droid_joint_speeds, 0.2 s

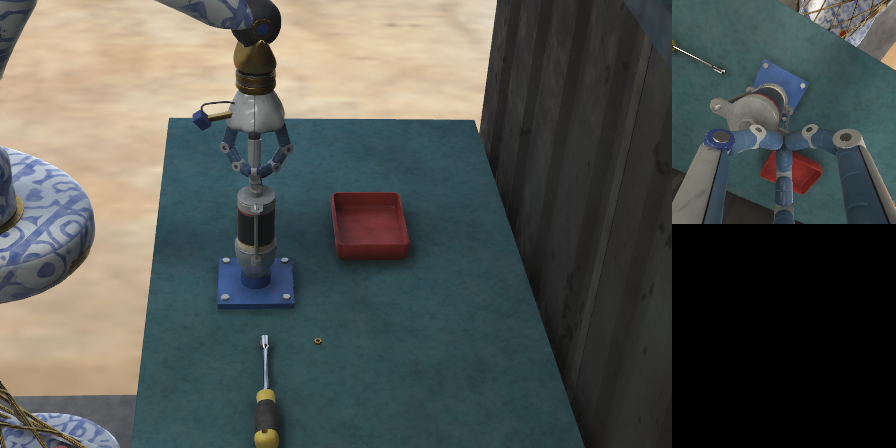R joints 2 24 35 101 -22 61 -71, 477 166 180, 5 -9 -99, -37 92 -10, 4, tips 0 -10 133, 9 5 132, -9 5 132. Torso joints 524. Base. Camera 1089 -1169 1113, -28 77 -57, 93 36 4

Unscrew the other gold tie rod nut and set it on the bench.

[0.32, 0.11, 0.44, -0.01, -0.23, 0.09, -1.98, 1.00, 0.000, 0.000, 0.000, 0.000, 0.000, 0.000, 0.000, 0.000, 0.000, 0.000, 0.000, 0.000, 0.00]
